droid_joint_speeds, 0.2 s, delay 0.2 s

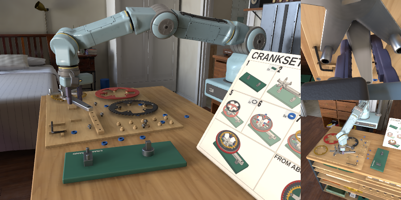R joints -5 75 -22 37 -2 84 38, 778 -17 900, 0 -1 -100, -94 -33 0, 26. Torso joints 581. Base. Camera 822 866 1156, -34 -89 -29, -93 35 1

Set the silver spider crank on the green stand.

[-0.15, -0.15, 0.37, 0.23, -0.35, -0.14, -1.47, 1.00, 0.000, 0.000, 0.000, 0.00]
